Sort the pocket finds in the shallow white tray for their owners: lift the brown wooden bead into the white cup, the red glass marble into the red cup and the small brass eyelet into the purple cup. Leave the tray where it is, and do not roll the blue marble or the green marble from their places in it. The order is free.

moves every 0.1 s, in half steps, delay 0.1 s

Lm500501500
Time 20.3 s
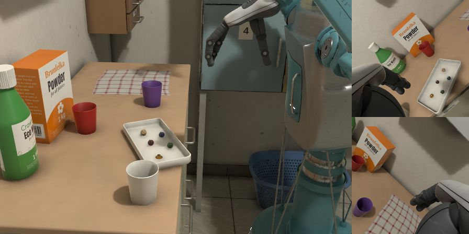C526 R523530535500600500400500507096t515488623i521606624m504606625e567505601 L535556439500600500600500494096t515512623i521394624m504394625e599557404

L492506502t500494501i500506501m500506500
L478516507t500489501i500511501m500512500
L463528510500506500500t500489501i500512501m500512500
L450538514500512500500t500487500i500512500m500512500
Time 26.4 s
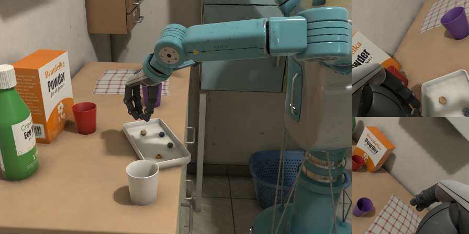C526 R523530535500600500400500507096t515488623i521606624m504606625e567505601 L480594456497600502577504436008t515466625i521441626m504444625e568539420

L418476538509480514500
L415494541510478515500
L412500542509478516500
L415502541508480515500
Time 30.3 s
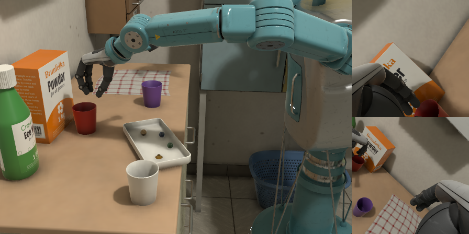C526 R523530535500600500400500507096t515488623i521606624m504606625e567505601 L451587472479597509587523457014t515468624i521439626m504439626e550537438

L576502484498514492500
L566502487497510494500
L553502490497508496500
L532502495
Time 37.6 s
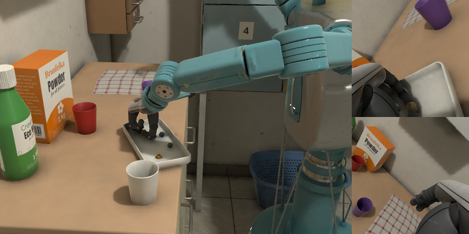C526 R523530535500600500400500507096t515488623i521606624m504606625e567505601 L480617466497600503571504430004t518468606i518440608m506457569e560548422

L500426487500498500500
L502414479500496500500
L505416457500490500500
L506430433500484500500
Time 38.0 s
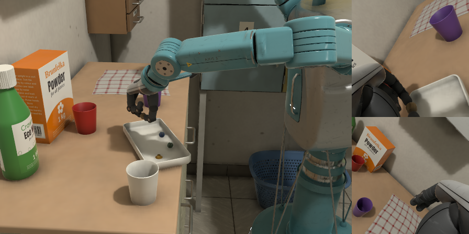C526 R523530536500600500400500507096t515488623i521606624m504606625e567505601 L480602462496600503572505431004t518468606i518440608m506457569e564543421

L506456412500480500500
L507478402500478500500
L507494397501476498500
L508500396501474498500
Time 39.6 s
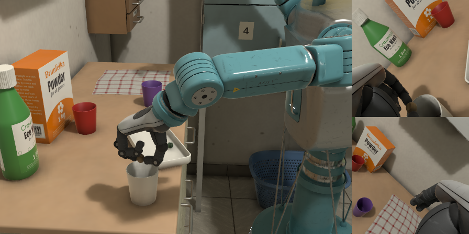C526 R523530535500600500400500507096t515488623i521606624m504606625e567505601 L484597400496600502595505468004t518468606i518440608m506457569e575548412

L500500500
L501504503
L501510503
L503514504
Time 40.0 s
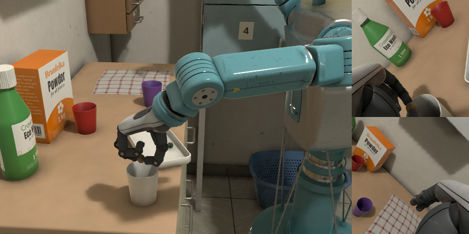C526 R523530535500600500400500507096t515488623i521606624m504606625e567505601 L484597400495600501595505468004t518468606i518440608m506457569e576548412

L501516503
L500510500t500499500i500501500
L500504500t500500499i500501500
Lt500501500i500499500
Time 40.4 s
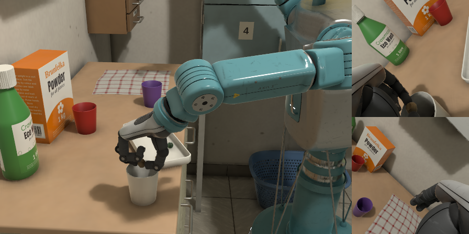C526 R523530535500600500400500507096t515488623i521606624m504606625e567505601 L485600401496600502595505468005t518468607i518440608m506457569e576549412

Lt500502500i500498500
Lt500503501i500497500
Lt500503500
Li500498500m500500502
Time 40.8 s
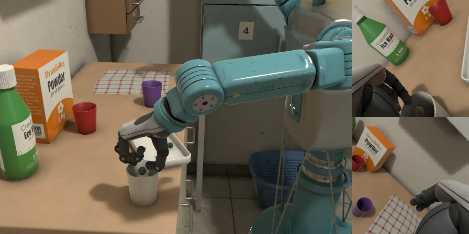C526 R523530535500600500400500507096t515488623i521606624m504606625e567505601 L485600401496600502595505468008t518470607i518437608m506457569e576549412

Lm500500503
Li500499500m500500504
Lm500500503
Lm500500502
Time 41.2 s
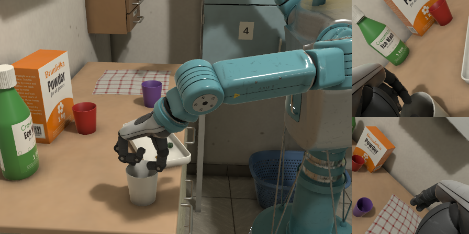C526 R523530535500600500400500507096t515488623i521606624m504606625e567505601 L485600401496600502595505468010t518472606i518436608m506457572e576549412

Lt500499500m500500502
hold
hold
hold
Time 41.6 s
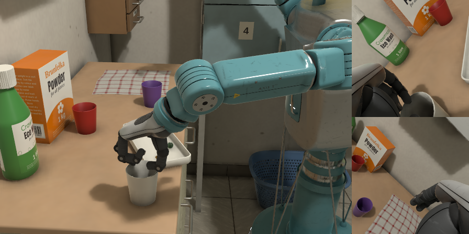C526 R523530535500600500400500507096t515488623i521606624m504606625e567505601 L485600401496600502595505468010t518471607i518435608m506457574e576549412

hold
L502480510496498500500t500498500i500502500
L504462522491494500500t500497499i500503499m500500499
L508462545483490502500t500498500i500501500m500499500
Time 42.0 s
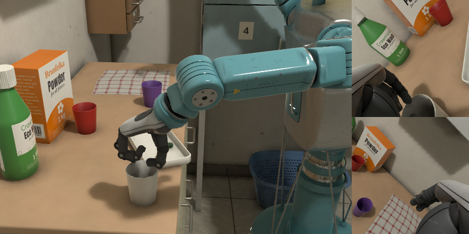C526 R523530535500600500400500507096t515488623i521606624m504606625e567505601 L485597402495600499595504469008t518470607i518436608m506457574e577548411

L511476565476488503500t500497499i500503499m500500499
L512490572470488505500t500500501i500499500m500500501
L512502570469486506500t500501500
L512510567469484506500i500499500
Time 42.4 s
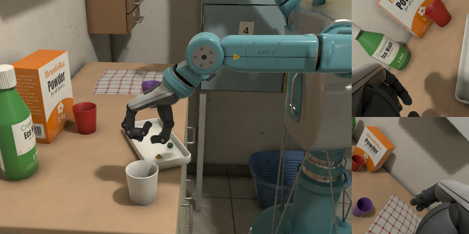C526 R523530535500600500400500507096t515488623i521606624m504606625e567505601 L487593414494598481597502477006t518468606i518438607m506457574e584544409

L511516565470484505500t500501500
L509524564470486505500
L508534561470486505500
L508546557472488506500
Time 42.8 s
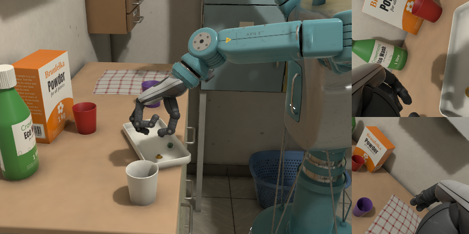C526 R523530535500600500400500507096t515488623i521606624m504606625e567505601 L489597427493591459599502487007t518469606i518437607m506457575e582537412

L508552549477490506500
L505550537486492504500
L504540522
L503524511
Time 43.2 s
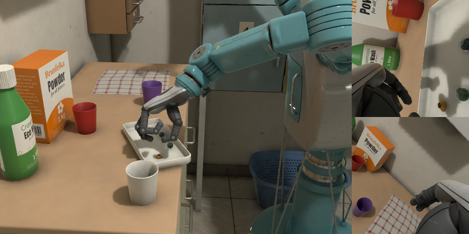C526 R523530536500600500400500507096t515488623i521606624m504606625e567505601 L491607436493584446600504493007t518469607i518437607m506457575e571533419

hold
hold
hold
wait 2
L500512500
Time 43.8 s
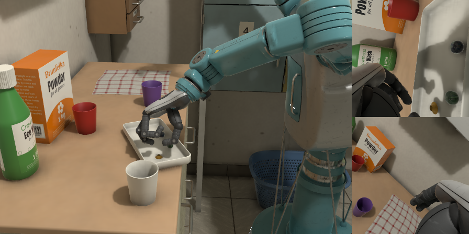C526 R523530535500600500400500507096t515488623i521606624m504606625e567505601 L491609436493584446600504493007t518469607i518437607m506457575e570534420

L501524498
L501530498498502499500
L501526498
L500522500
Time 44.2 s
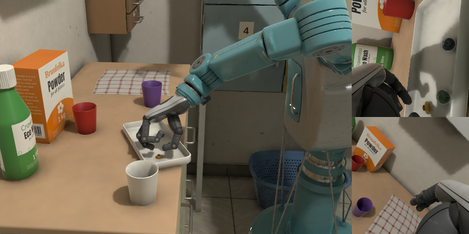C526 R523530535500600500400500507096t515488623i521606624m504606625e567505601 L491612436493584446600503493007t518469607i518437607m506457575e568536420

L500518500
hold
hold
L500500500
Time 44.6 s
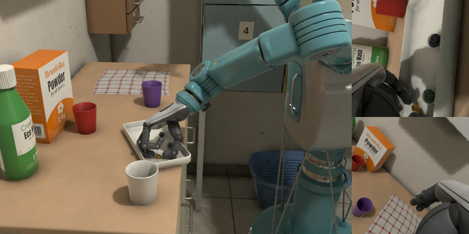C526 R523530535500600500400500507096t515488623i521606624m504606625e567505601 L491616436493584445600503493007t518469607i518437607m506457575e567537421

hold
hold
hold
L500502500
L500506500
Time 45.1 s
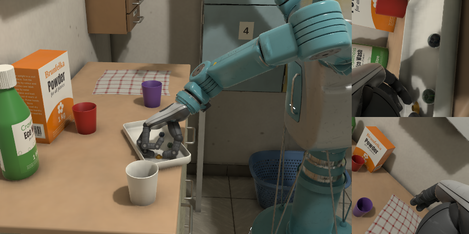C526 R523530535500600500400500507096t515488623i521606624m504606625e567505601 L491616436493584445600503493007t518469607i518437607m506457575e567537421

L500506500
L500508500
hold
L500504500t501496501i500504501
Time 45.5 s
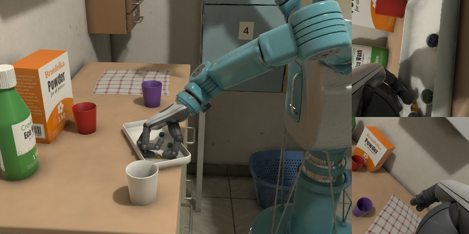C526 R523530536500600500400500507096t515488623i521606624m504606625e567505601 L491617436493583445600503493007t517469606i518437607m506457575e567537421

L500504500500500500500
Li501505500
L501506498t501497500i501505500
Lt500502500i500501500
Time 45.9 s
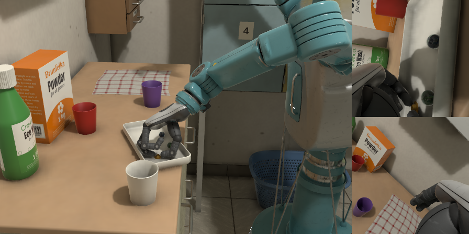C526 R523530536500600500400500507096t515488623i521606624m504606625e567505601 L491616436493583445600504492002t517466606i518440608m506457575e567537421

Lt500501499i500503499m500500498
Li500502498m500500497
Lt501498499i501503499m500500497
Lm500500497
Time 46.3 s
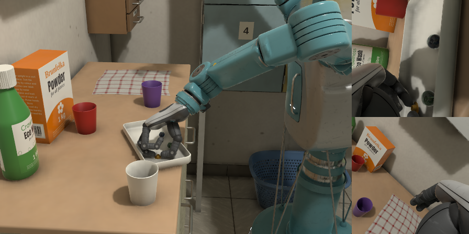C526 R523530536500600500400500507096t515488623i521606624m504606625e567505601 L491617436492583445600504492003t517467606i518441608m506457573e567538421

hold
Lt500499499m500500497
Lt500498499i500503499
L503510499t500497499i500504499m500500497
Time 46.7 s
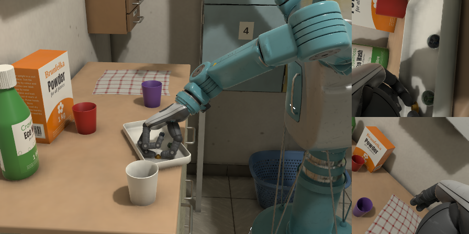C526 R523530536500600500400500507096t515488623i521606624m504606625e567505601 L491616436492583445600504492002t517467606i519441608m506457570e567538421

Lm500500497
L503512499t501497499
Lm500499498
hold
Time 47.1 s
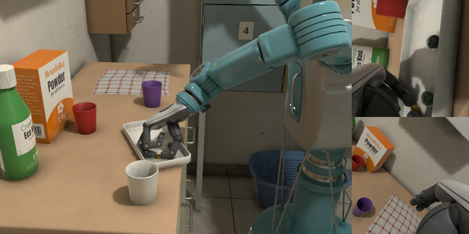C526 R523530536500600500400500507096t515488623i521606624m504606625e567505601 L491617436492583445600504492002t517466606i518441608m507457566e567538421

hold
L503514499
hold
hold
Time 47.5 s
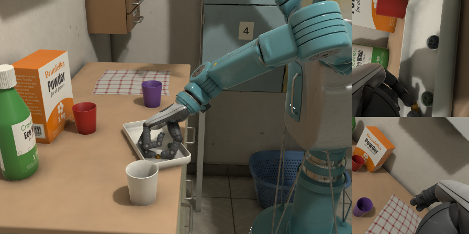C526 R523530536500600500400500507096t515488623i521606624m504606625e567505601 L491617436492583445600504492003t517466606i518441608m506456565e567538421

hold
hold
hold
hold
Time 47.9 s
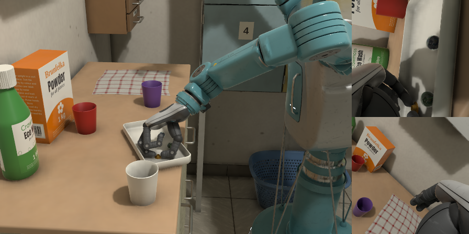C526 R523530536500600500400500507096t515488623i521606624m504606625e567505601 L491617436492583445600505492003t517466606i518441608m506456565e567538421

L501504498
L501506498
L503504499
L504502497
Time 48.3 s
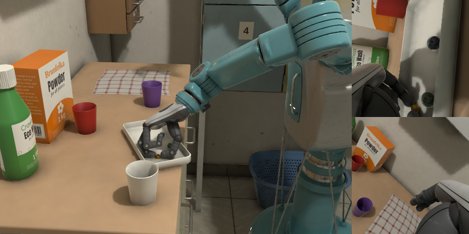C526 R523530536500600500400500507096t515488623i521606624m504606625e567505601 L491616436493584446600504492003t517467606i518441608m506456565e567538421

L502498496
L501494498
L500490500m500500499
L500490500i500502499m500500501
